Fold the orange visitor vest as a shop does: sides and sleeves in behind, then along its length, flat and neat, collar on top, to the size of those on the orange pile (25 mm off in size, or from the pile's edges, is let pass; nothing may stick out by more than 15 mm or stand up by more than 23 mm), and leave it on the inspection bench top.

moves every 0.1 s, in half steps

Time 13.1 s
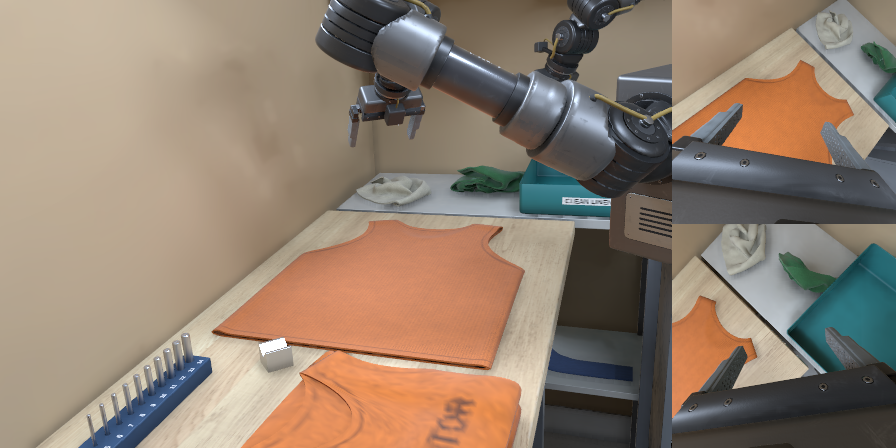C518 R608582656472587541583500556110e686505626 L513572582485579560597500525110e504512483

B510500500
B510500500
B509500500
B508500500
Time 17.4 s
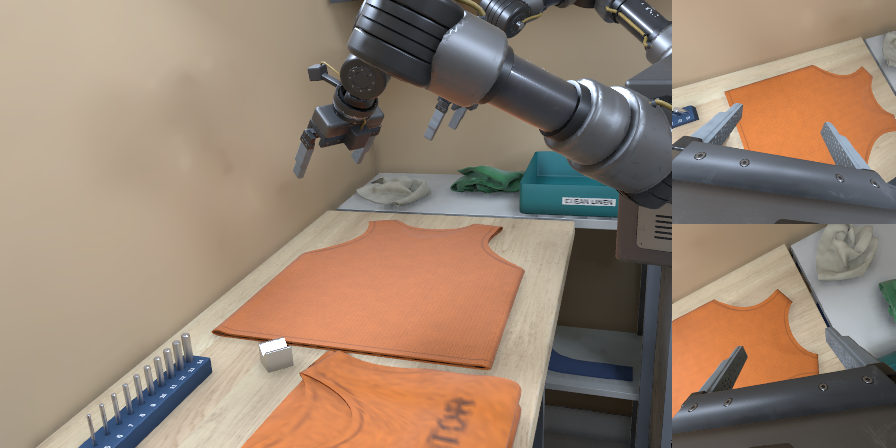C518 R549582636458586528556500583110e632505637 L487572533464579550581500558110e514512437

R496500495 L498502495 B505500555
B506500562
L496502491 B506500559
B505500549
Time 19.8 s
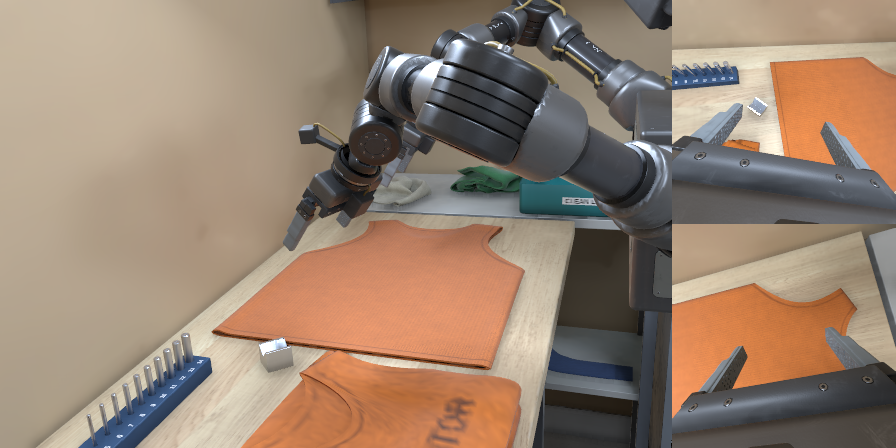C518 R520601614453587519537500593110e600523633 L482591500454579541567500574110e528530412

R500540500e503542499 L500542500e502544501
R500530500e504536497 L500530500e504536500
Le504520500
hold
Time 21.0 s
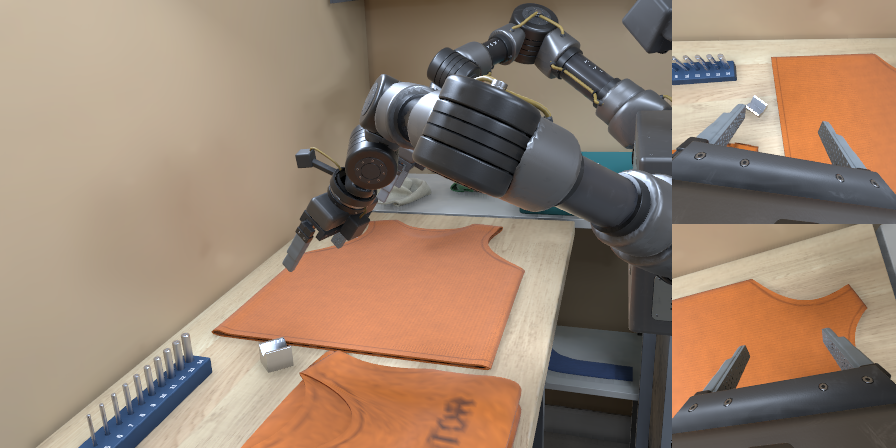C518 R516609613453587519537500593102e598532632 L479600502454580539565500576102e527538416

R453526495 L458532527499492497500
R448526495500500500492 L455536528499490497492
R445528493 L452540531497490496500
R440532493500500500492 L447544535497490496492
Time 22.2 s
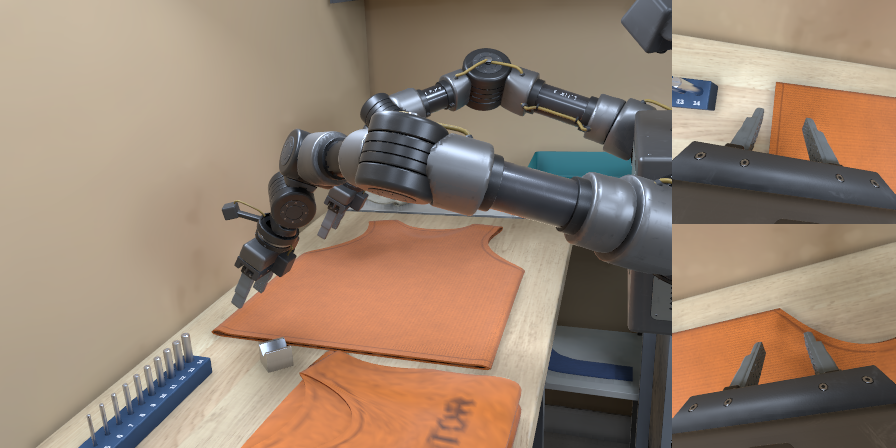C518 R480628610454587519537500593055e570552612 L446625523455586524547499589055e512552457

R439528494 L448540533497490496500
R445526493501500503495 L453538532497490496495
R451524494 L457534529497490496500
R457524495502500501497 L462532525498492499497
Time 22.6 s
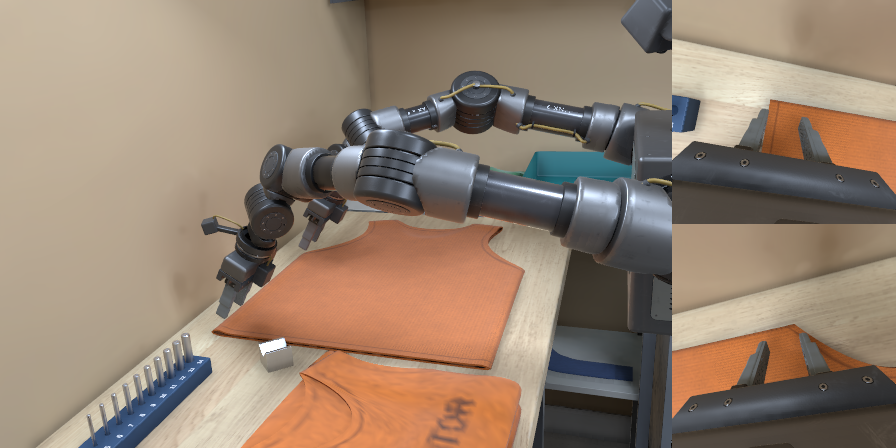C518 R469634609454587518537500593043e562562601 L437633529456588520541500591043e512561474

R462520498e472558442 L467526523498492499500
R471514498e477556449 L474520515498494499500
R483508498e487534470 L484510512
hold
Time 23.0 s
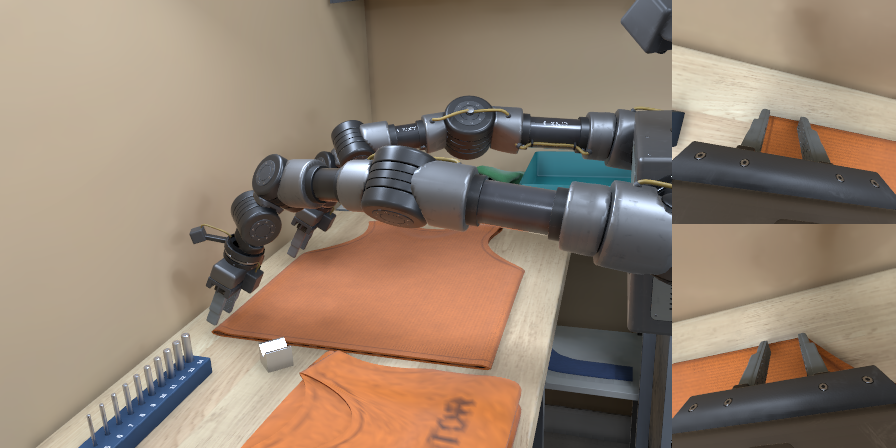C518 R463637608454587519537500593040e558572591 L432637533457589517537500593040e515570487

hold
hold
hold
L498502499
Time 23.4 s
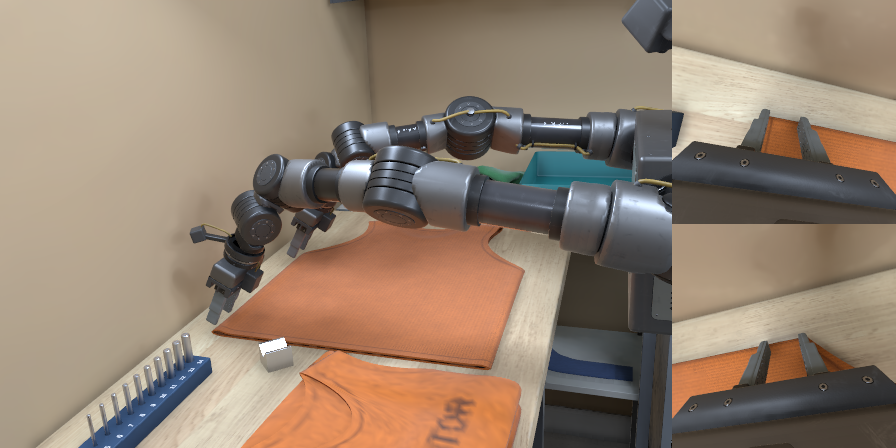C518 R463637608454587519537500593040e558572591 L432637533456588517537500593040e515570487

R500504500 L500502500
R501506498 L503506499
R501510498 L502508501
R500510500 L502512501
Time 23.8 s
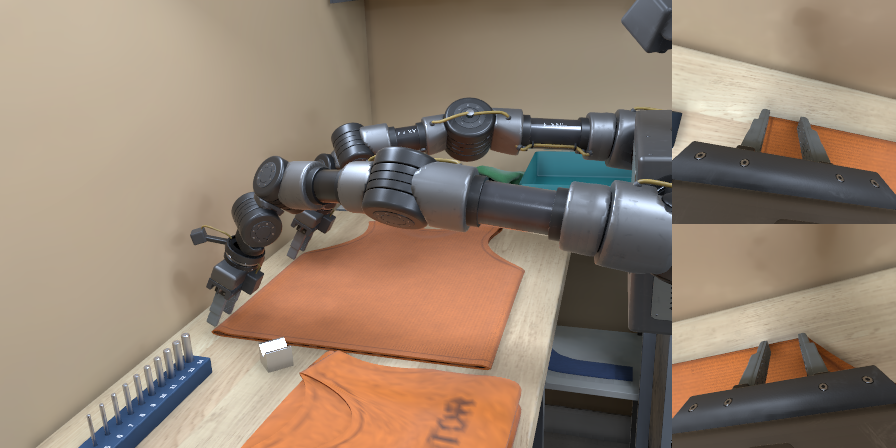C518 R463638608454587519537500593040e557572591 L432638533456588517537500593040e515570487

R500514500 L502514501
R500514500 L504514502
R503514499 L502514501
R502512501 L502512501
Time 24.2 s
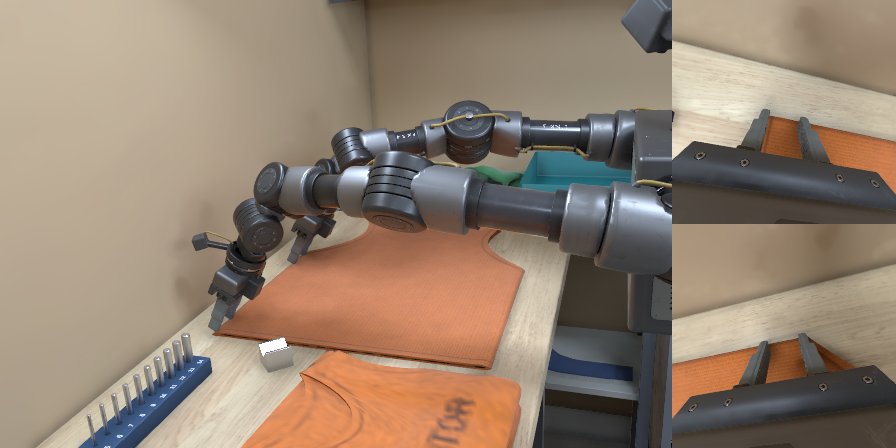C518 R463641608454587519537500593040e557574591 L432641533456588517537500593040e514572487

R502512501 L502512501
R500512500
R500512500498500499500 L502512501
hold
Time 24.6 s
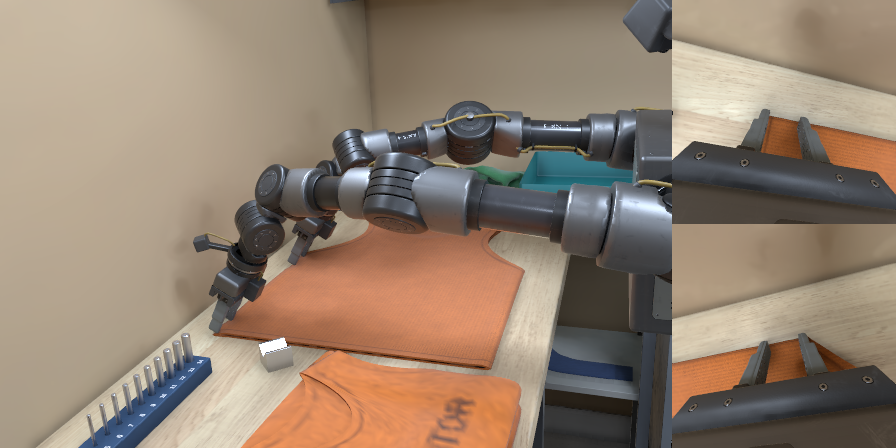C518 R463641608453586519537500593040e557574591 L432641533456588517537500593040e514572486

hold
R500510500 L500508500
R500506500499500497492 L500506500499500497492
hold
R499506497501500498490 L501506503499500497490
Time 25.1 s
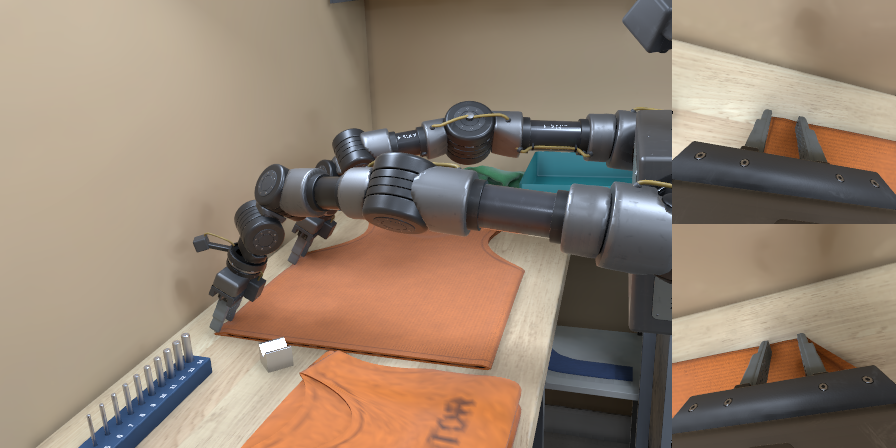C518 R463641608453586519537500593032e557574591 L432641533456588517537500593032e514572486

R499506497500500500495 L503506504500500500495
R498506495500500500490 L502506505500500500490
R498506495 L502506505
R497506494499500497496 L502506505499500497496
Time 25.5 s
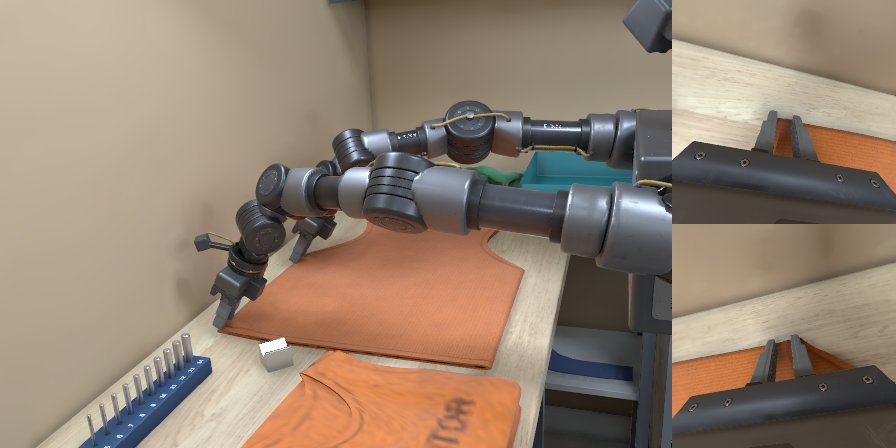C518 R463641607453586519537500593021e557574591 L432641534456588517537500593020e514572487

R497506494 L502506505
R497506494498500499493 L502506505500500500494
R497506494 L502506505500500500500
R497506494500500500496 L503506506500500500496
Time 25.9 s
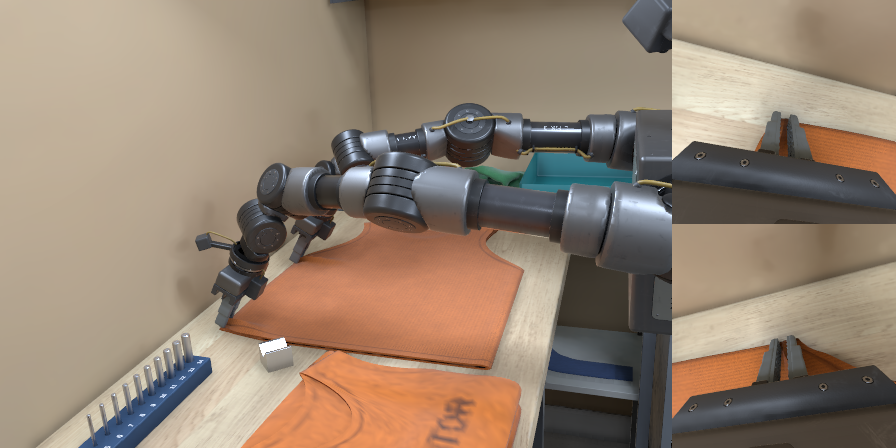C518 R462641606453587519538500593010e557575589 L433641535456588517536500593011e514572487

L502506508
R497506494 L502506505
hold
hold
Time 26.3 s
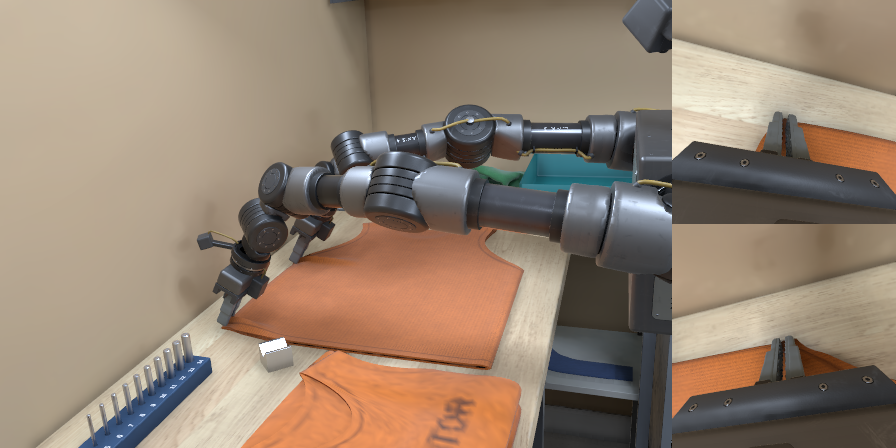C518 R462641605453586519538500593006e557575588 L433641536456588517536500593007e515572488

R498508499498498499490
hold
hold
hold
hold
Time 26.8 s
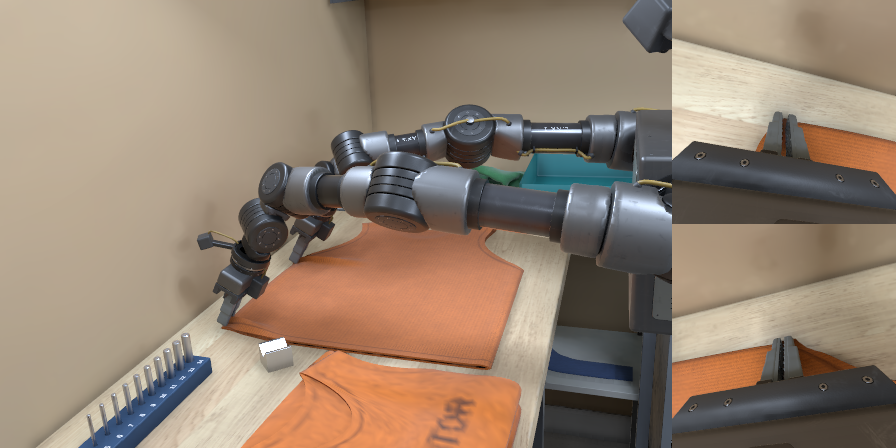C518 R462641605453586518537500593004e557575588 L433641536456588517536500593007e515572488

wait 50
R500498500500500500500 L499496502
R500488500 L500486500
R502478501502500501500 L503476499502502501500
R505470498501500503500 L505470498501500503500
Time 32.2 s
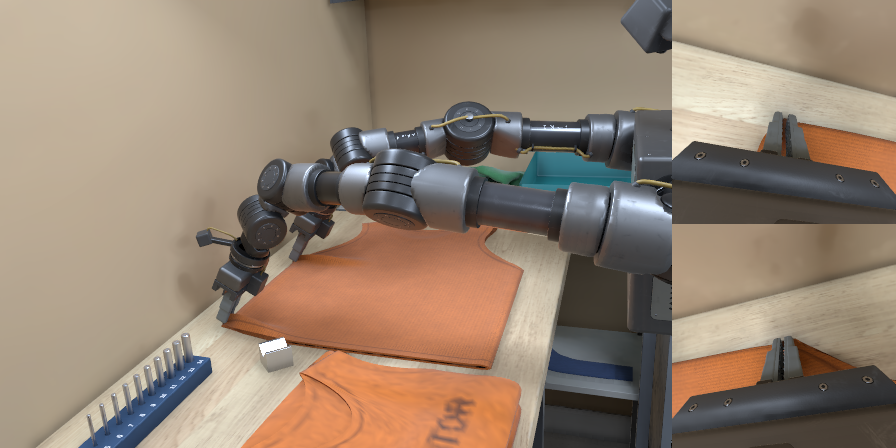C518 R462639605453586519537500593004e557573589 L433639536456588518537500593007e515570487

R509462496502500505500 L509464496502500505500
R513460493502500505500 L514462496502500505500
R518462496502500505500 L517460493503500506500
R521462491503500506500 L523460492503500506500
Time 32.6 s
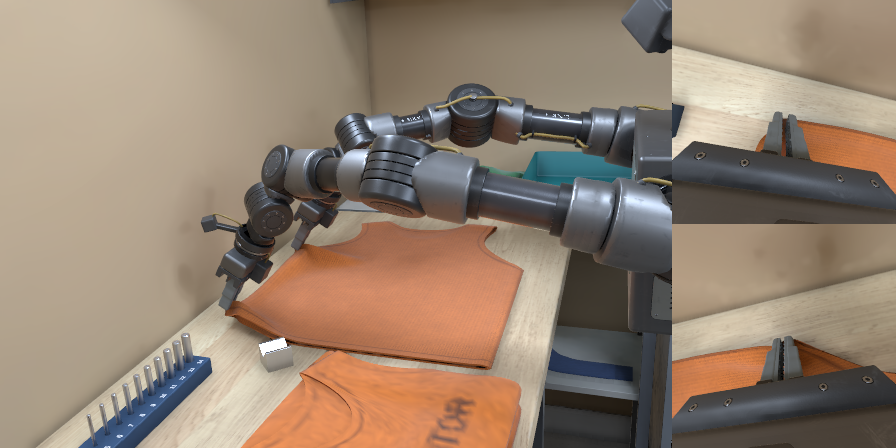C518 R464632604450584520537500593004e560565596 L436632535452586519537500593007e513563480

R526462489502500508500 L527462487502500508500
R533464486502500508500 L532464488504502509500
R536470488502500508500 L535470485504502509500e498462444
R535474485502500508500 L537476486504500509500
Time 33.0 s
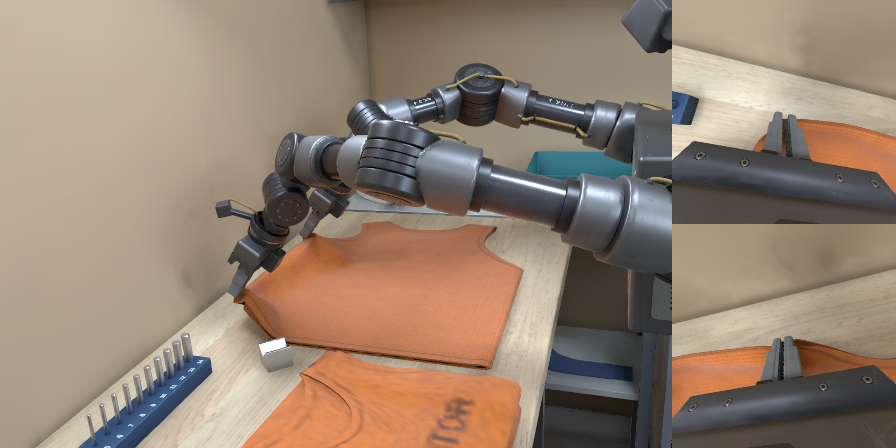C518 R470625602445581522537500593004e565556605 L441625533448582521537500593007e513556469

R535482485502500508500 L535482485502500508500
R535486485503500506500 L534488487502500508500
R532494488503500506500 L532492488503500506500
R528496490503500506500 L529496488503500506500
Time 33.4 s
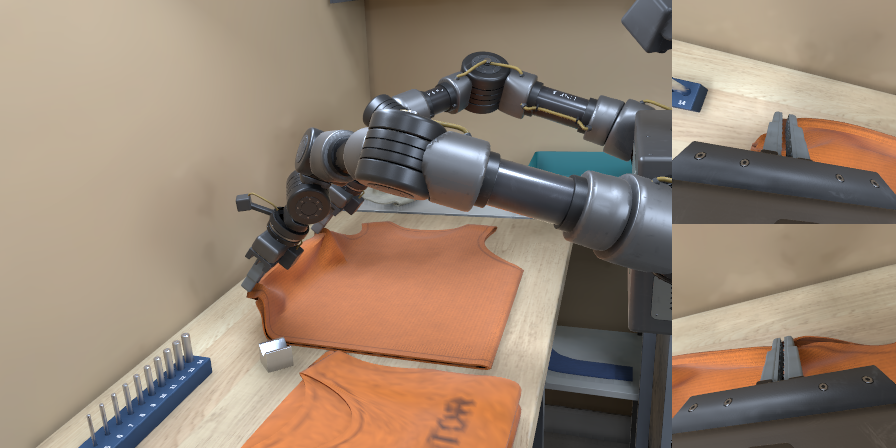C518 R477622599441578523537500593004e569552611 L448622530443579523537500593007e513552460

R524500490502500505500 L524498490502500505500
R520500493502500505500 L519500494502500505500
R512500495 L511500497
hold
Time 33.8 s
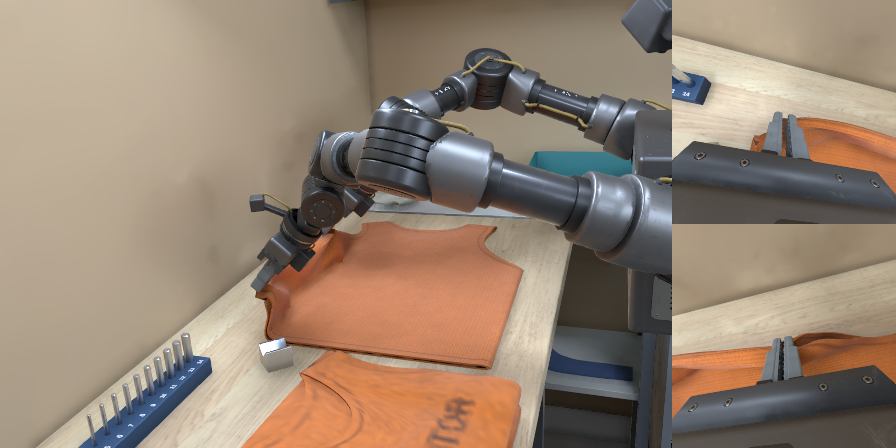C518 R481622598439575524537500593004e571551614 L452622528440576524537500593007e513551456

hold
hold
hold
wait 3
R506502497502500501500 L508502498501500503500
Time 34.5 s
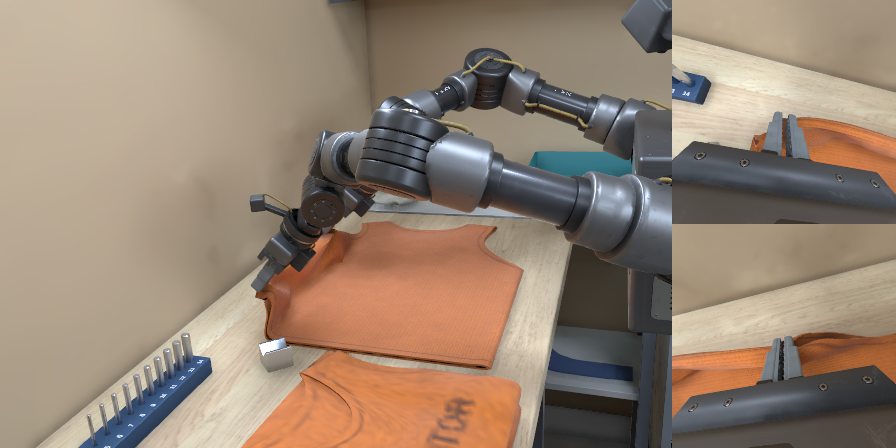C518 R481622597439575524537500593004e571551614 L452622528440576524537500593007e513551457

R515502494503500504500 L515502494502500505500
R523504492503500506500 L521504491503500506500
R525504491502500508500 L525504488502500508500
R528508490504500509500 L529508488504500509500
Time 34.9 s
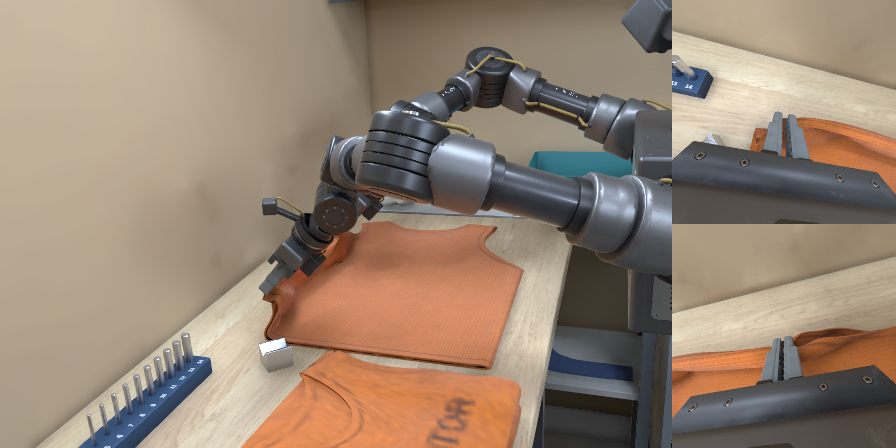C518 R485623596435572526537500593004e572550615 L456623527436573525537500593007e513551453

R529512488503500511500e504496505 L531512489505502512500
R532518488505500512500 L532518488505502512500
R530522487505500512500 L530522487504500514500
R529528488505500512500 L529526488506500515500
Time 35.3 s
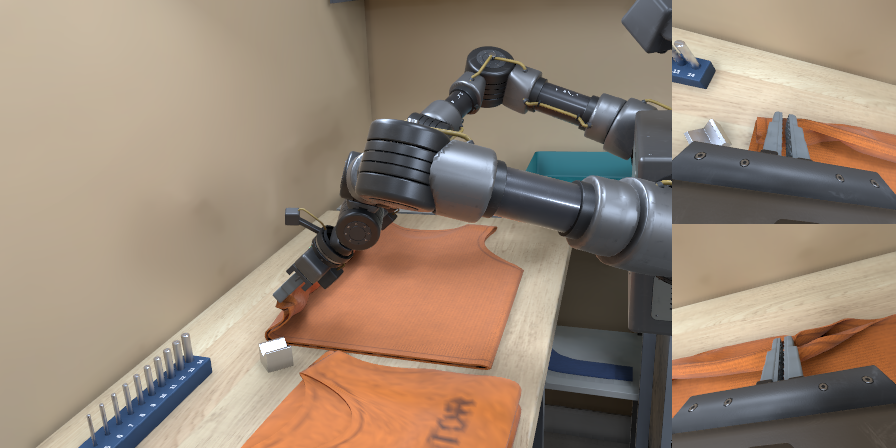C518 R491626593430566528537500593004e573550616 L462626524431566528537500593007e512552449

R524530490504500514500 L525530491506500515500e495516497
R520530493506500515500 L521530491506500515500
R517530493507500513500 L517530493504500514500
R514528496506500510500 L512528495505500512500
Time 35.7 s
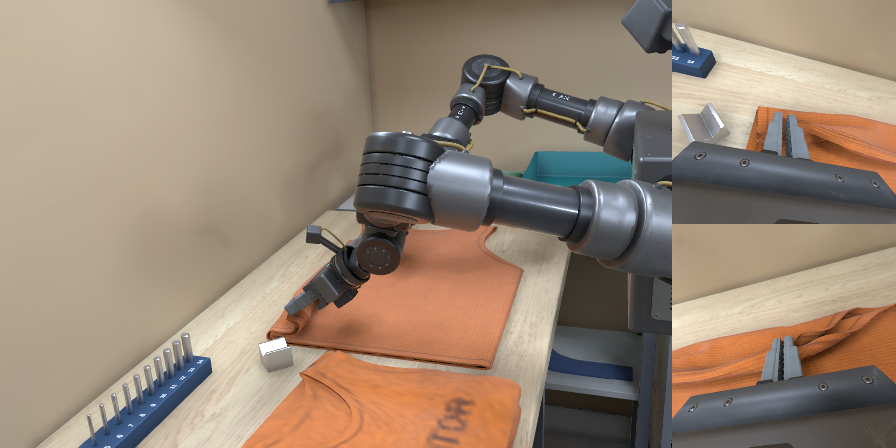C518 R494632592424558530537500593004e571554616 L466632523425559530537500593007e511556449

R506526497504500509500 L508526498503500511500
R505522498502500508500 L505522498504500509500
R503518499502500508500 L505518498503500506500
R503510499 L501510498
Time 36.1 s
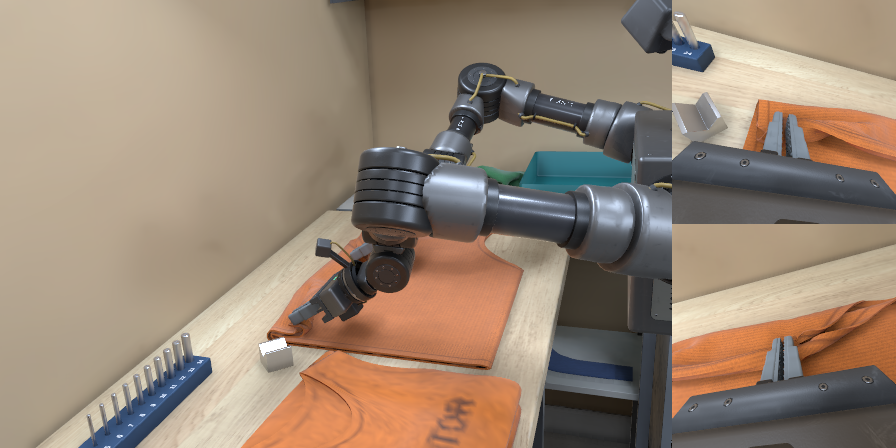C518 R495636592421553531537500593004e569558615 L467636522421553531537500593007e510561449

hold
hold
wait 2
R497494501 L497494501499500502500
R497486501502500501500 L495486502501500503500
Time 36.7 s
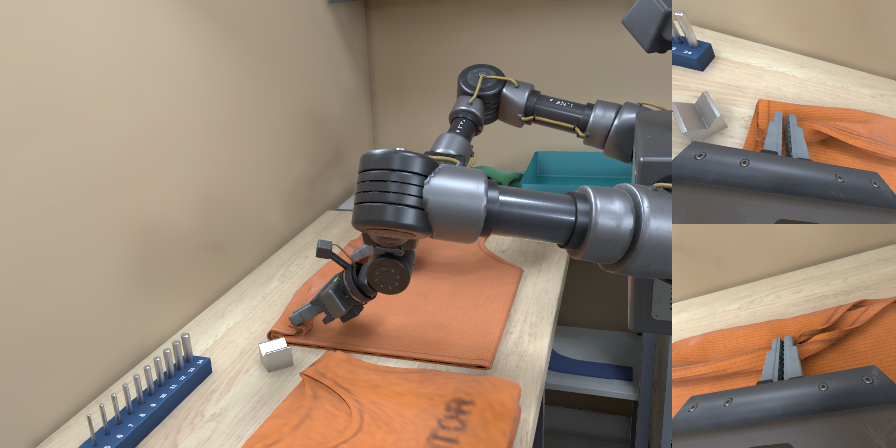C518 R495636592421553531537500593004e569559615 L467636522421553531537500593007e510561449

R495482502501500503500 L494480503501500503500
R495480502501500503500 L492478502501500503500
R491478504501500503500 L489476503501500503500
R491476504503500504500 L486476504501500503500
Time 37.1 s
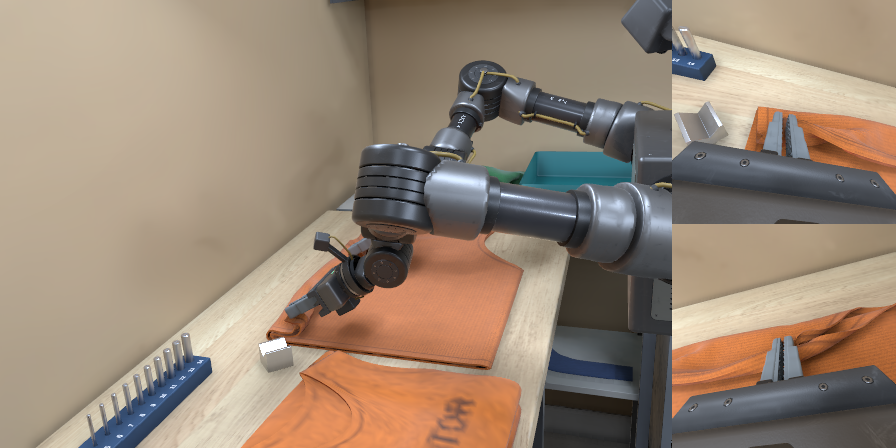C518 R494633592420552531537500593004e569557615 L465632523420551532537500593007e510559448

R488478505 L485476506501500503500
R488478505501500503500 L485476508501500503500
R485478508 L481478510
R483478507e504484500 L478480511e504488502
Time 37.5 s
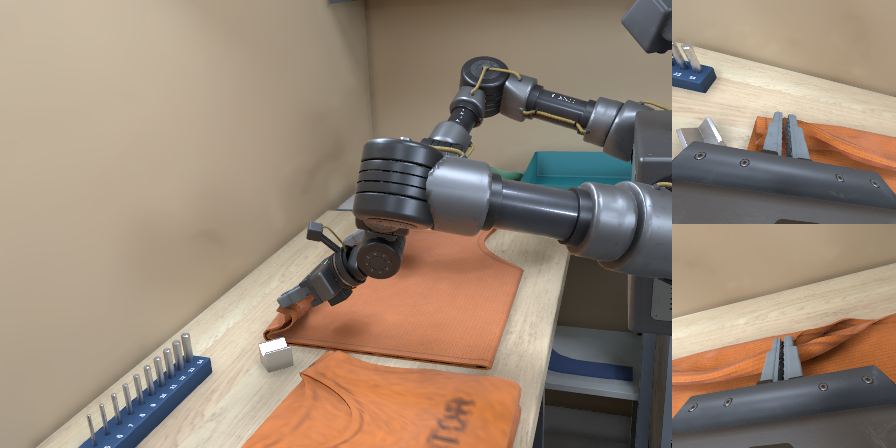C518 R492628593420550532537500593004e570555615 L462628524420550532537500593007e511558448

R477480508 L474482511e504488502
R475480509 L470482509
R473484513 L469486511
R473486513 L468490512
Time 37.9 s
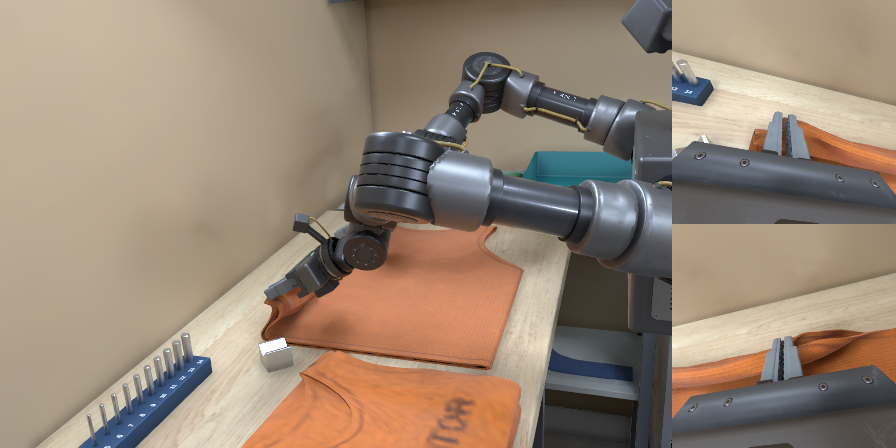C518 R487625595420550532537500593004e571553616 L456624526420550532537500593007e511556449

R471496512 L467498514
R471502512 L466506513
R474508511 L468514512
R477510508 L474518511
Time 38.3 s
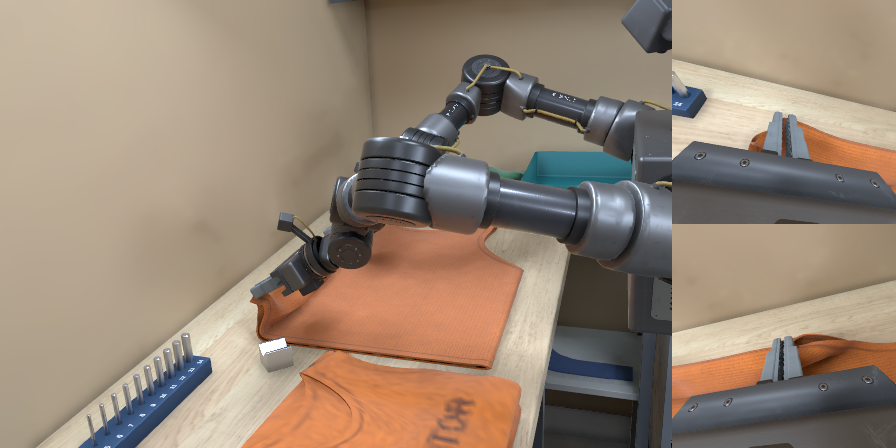C518 R481625597420550532537500593004e571555616 L450625529420550532537500593007e510558451

R488514505 L485520506
R500516500500500500500 L496520503
R512520495 L507524495
R521524491499500497500 L515524494499500497500
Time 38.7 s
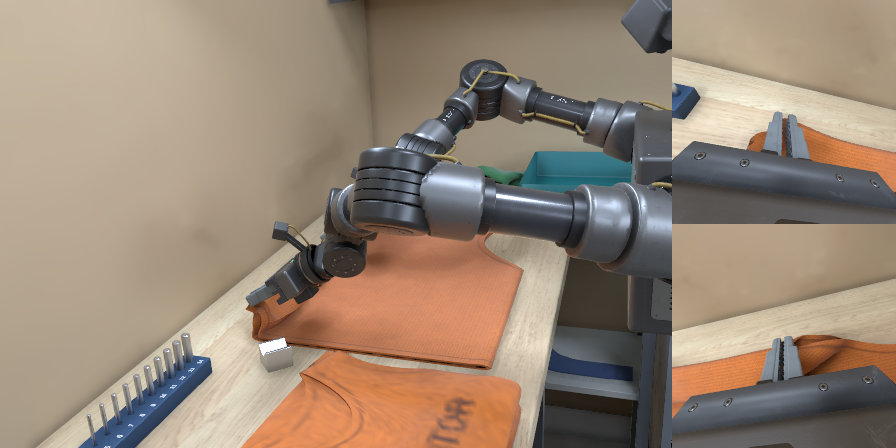C518 R480628598420550532537500593004e570557616 L448629530420550532537500593007e509562452

R524526490 L517524493
R524524490499500497500 L519520494499500497500
R523522492499500497500 L518520492499500497500e500500500
R520520493499500497500e497502494 L518518492499500497500e500498500
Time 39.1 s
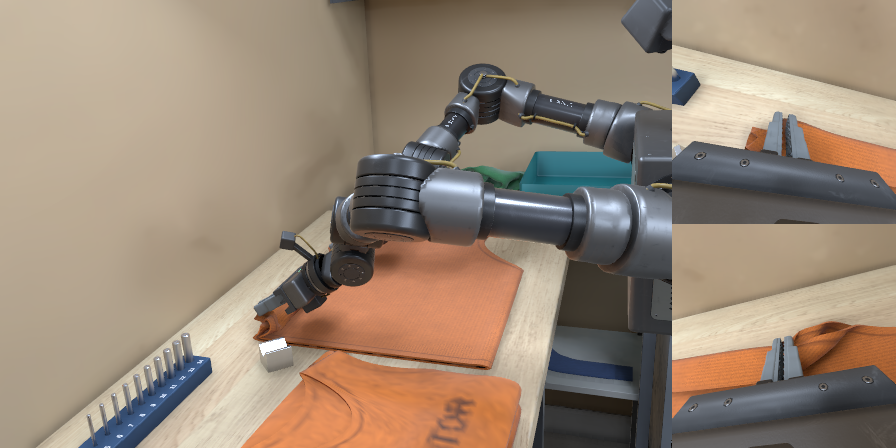C518 R485633596421552531537500593004e570559616 L452634528421552532537500593007e509563451

R517518493499502497500 L517516493497500496500
R517518493499500497500 L519514494
R517518493498500495500 L517510493499500497500
R514516496 L516510495499500497500
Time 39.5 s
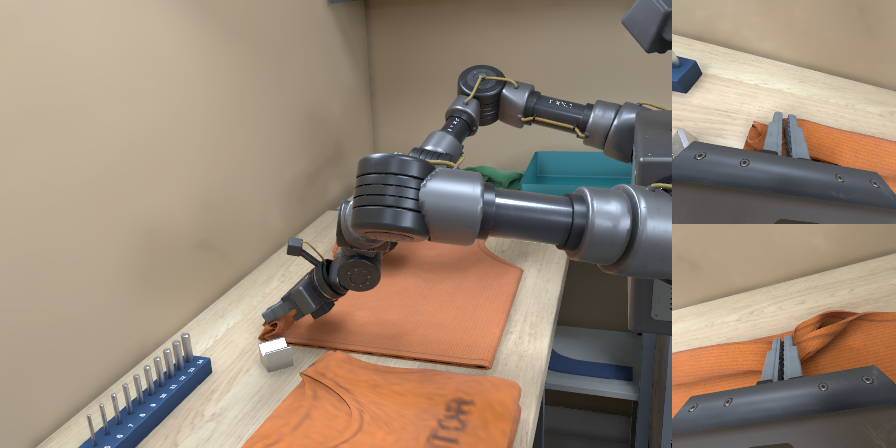C518 R488636595422554531537500593004e569560616 L455637527421554531537500593007e509563451

R508508498 L509506496
hold
hold
hold
R494496503499500497500 L495496502499500497500
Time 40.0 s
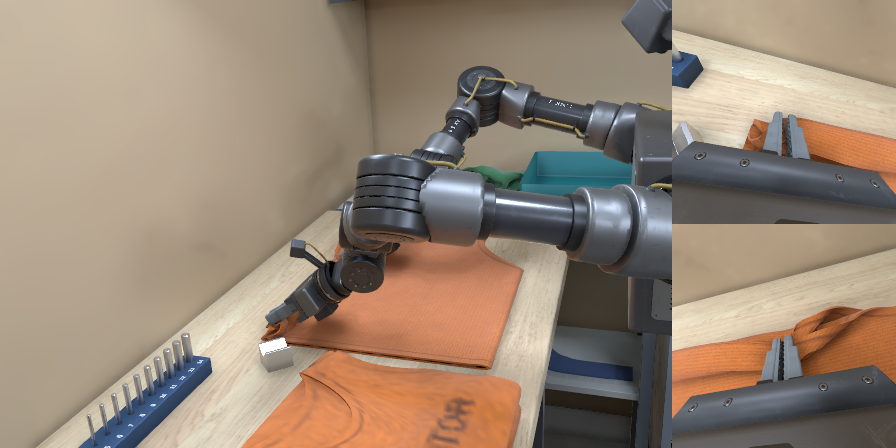C518 R489637594422554531537500593004e569560616 L456637526422554531537500593007e509563451

R488490505498500495500 L488492505498500495500
R480484507498500492500 L482488508497500494500
R476484510496500491500 L479488509498500492500
R471484512496500491500 L476488510496500491500
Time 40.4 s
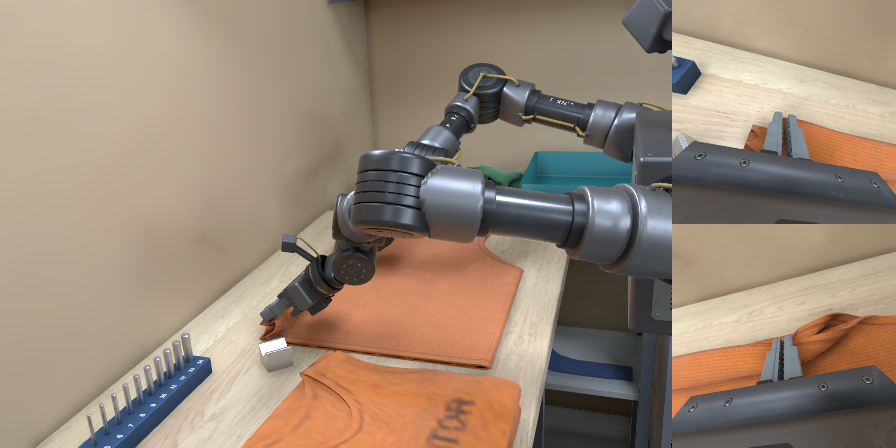C518 R486635595425558530537500593004e570558616 L453636528424558530537500593007e509562452

R470484513495500488500 L475488509495500488500
R466488513495500488500 L474490511494502485500
R465494515494500485500 L471494512495500484500
R460502515493500483500 L467500514493500483500
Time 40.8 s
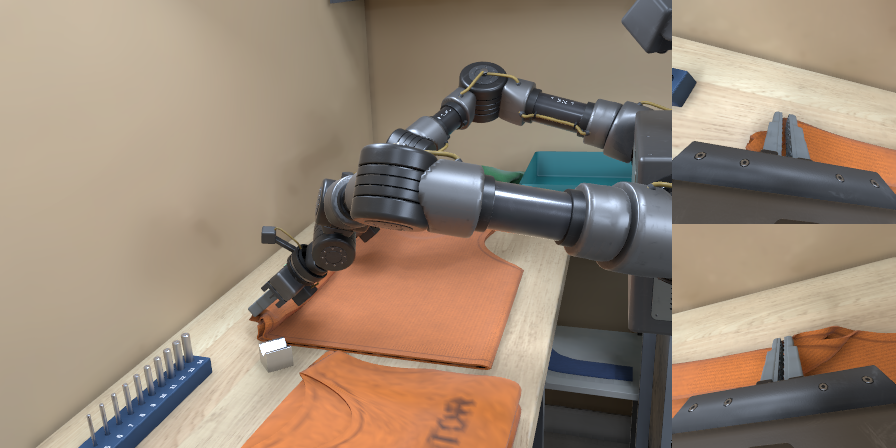C518 R479633598430565528537500593004e569558615 L448634530430566528537500593007e510561455

R457504516493500480500 L465506515491500479500
R456510517492500477500 L464508512490500476500
R456512517491500479500 L466510513490500476500
R462514516493500480500 L469512511492500477500
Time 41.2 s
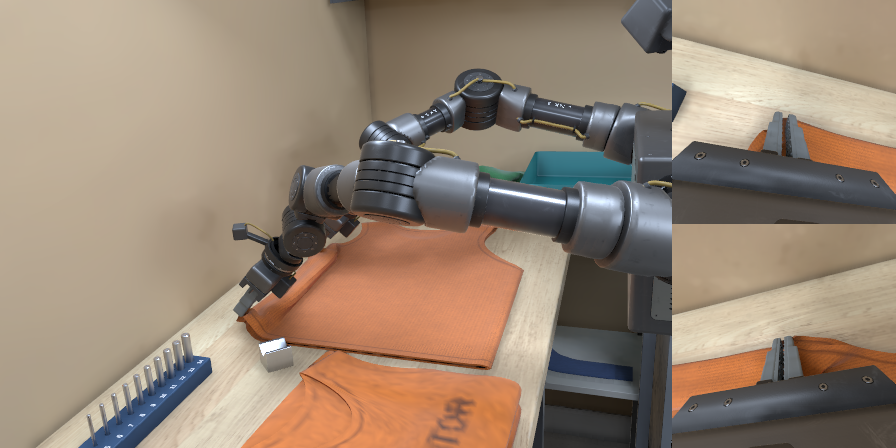C518 R471634601440576524537500593004e565561609 L441635532441577523537500593007e510562465

R467514514493500483500 L473514513493500480500
R471514512494500485500 L475514509493500483500
R476516510495500488500 L479516509494500485500
R480518507497500489500 L483516507495500488500
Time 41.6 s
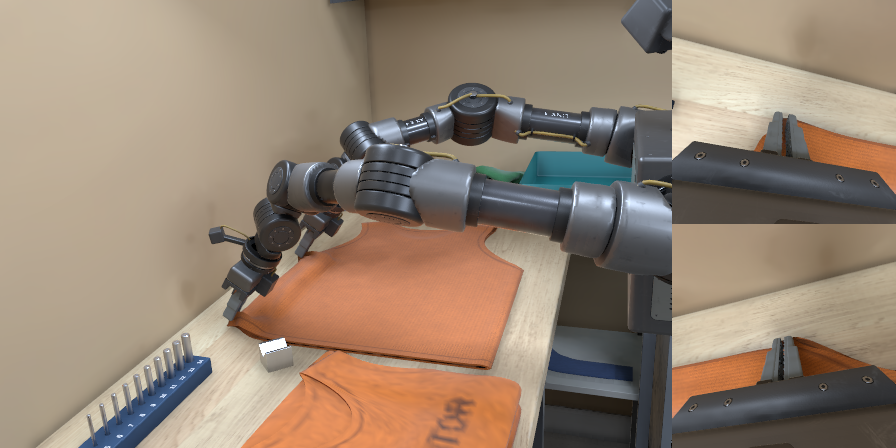C518 R465637604449583520537500593004e561567600 L436638534451585520537500593007e512566477

R483518507496500491500 L485516506496500491500
R485516506498502492500 L488516505495500493500
R491514504 L489512503497500494508
R494508499499500497500 L495508502
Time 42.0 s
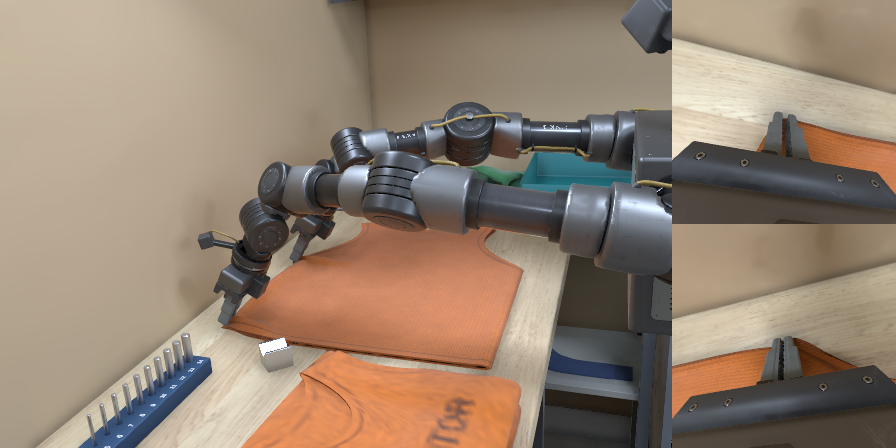C518 R462640605453586519537500593004e557575588 L434641536456588517537500593007e515572487

R497504501 L496504495500500500517
L495506493500500500500
L494504490500500500509
L494506490
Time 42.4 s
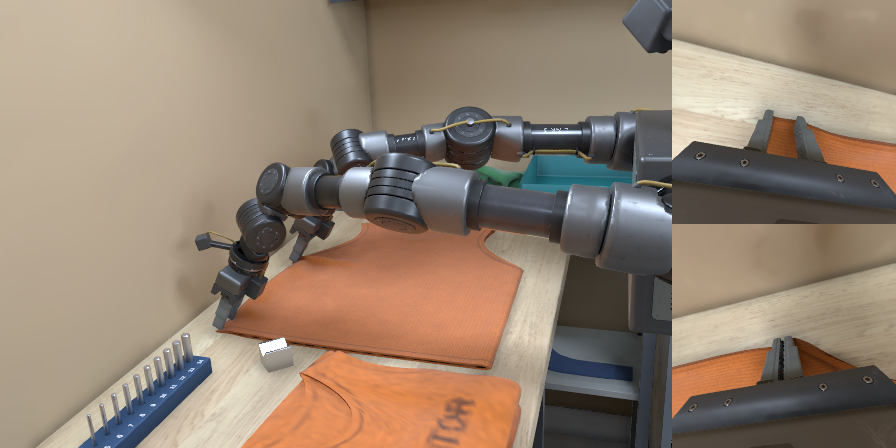C518 R462641605454587518537500593004e556576587 L433641535456588518537500593032e514572487

L496504491500500500507
L494504490
L496504491
hold
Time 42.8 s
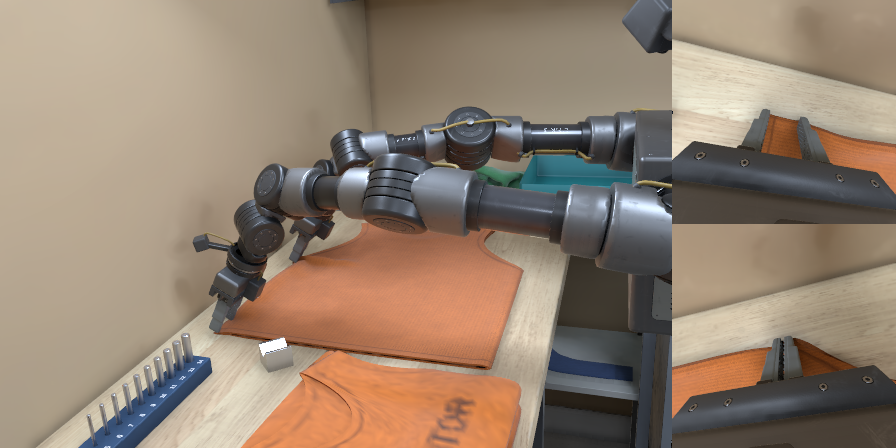C518 R462641605454587518537500593004e556576587 L432641533456588518537500593039e514572486

hold
L497496496
L497488496498500499490
L496484495500500500490
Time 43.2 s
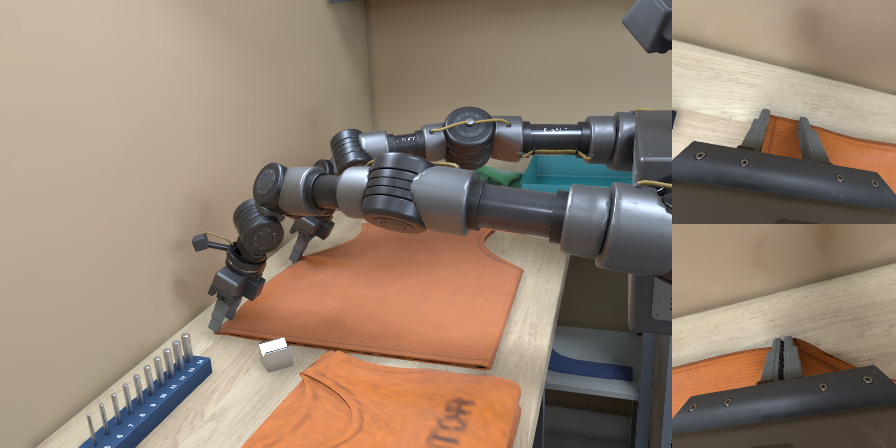C518 R462641605454587518537500593004e556576587 L432640532456588517537500593039e514572485

L495486497500500500490
L496492495500500500493
L496498495
hold
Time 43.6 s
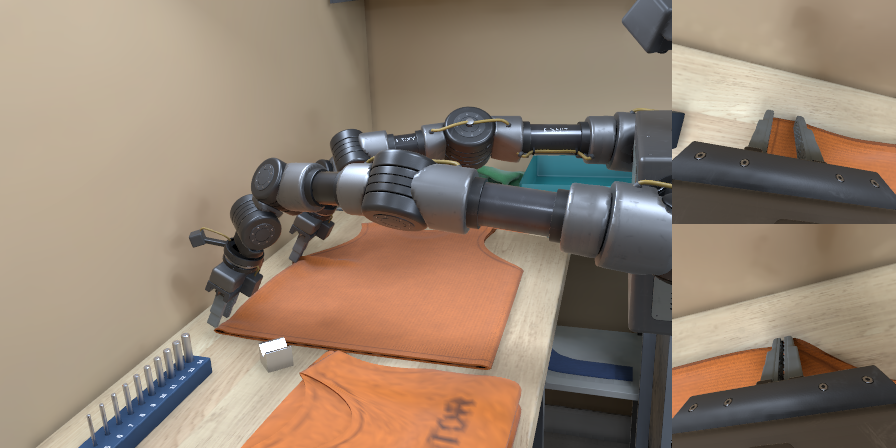C518 R462641605454587518537500593004e556576587 L431638532457588518537500593028e514571486

hold
hold
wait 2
L502508501
L502514501
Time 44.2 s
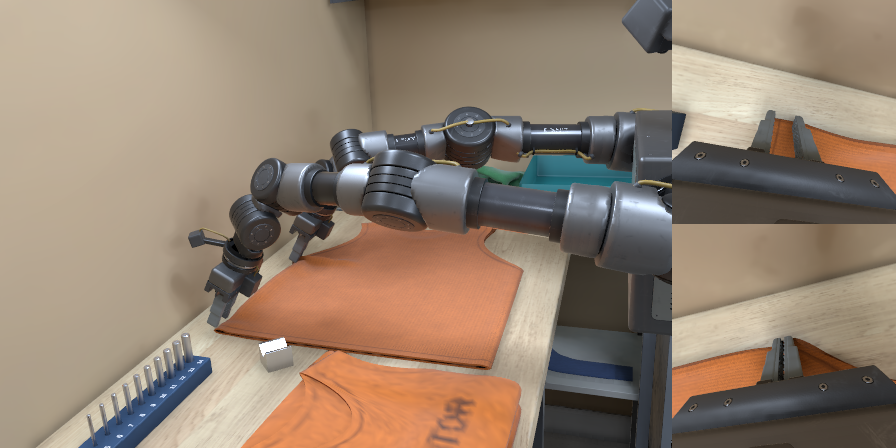C518 R462641605454587518537500593004e556576587 L431639532457588518537500593025e514571486

L501518503
L499514502
L501510503
L500508500
